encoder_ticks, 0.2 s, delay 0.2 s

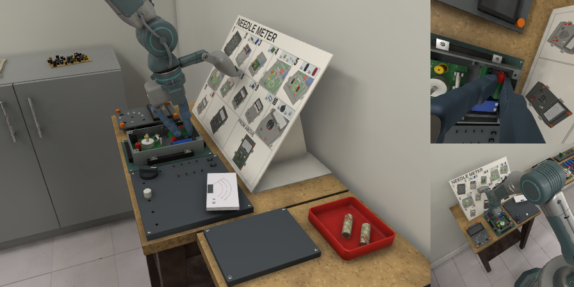R joints 7 43 101 3 24 96, 640 -66 16, 21 -1 -98, 95 -25 20, 11. Torso joints 162. Base. Camera 282 -766 431, 46 73 -50, 84 -55 -3
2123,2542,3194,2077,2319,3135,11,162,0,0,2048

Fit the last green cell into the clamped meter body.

2107,2554,3189,1979,2319,3233,7,162,0,0,2048
